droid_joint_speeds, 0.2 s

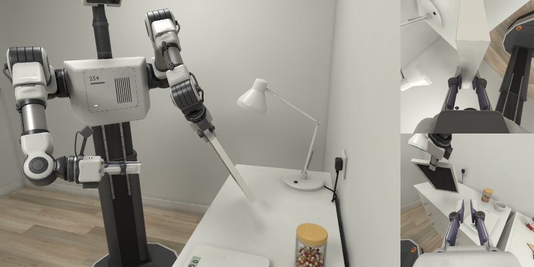R joints 108 0 72 90 -79 -153, 674 -34 1153, 11 98 -16, 98 -8 16, 14. L joints 126 -14 82 -18 -77 14, 533 249 1157, -43 52 -74, -20 -85 -48, 18. Torso joints 827. Camera 1375 -152 1435, -88 39 -28, 41 91 -5

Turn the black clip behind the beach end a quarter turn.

[0.00, 0.00, 0.00, 0.00, 0.00, 0.00, 0.85, -0.12, -0.06, 0.58, -0.77, 0.45, 0.81, 1.00, 0.000]
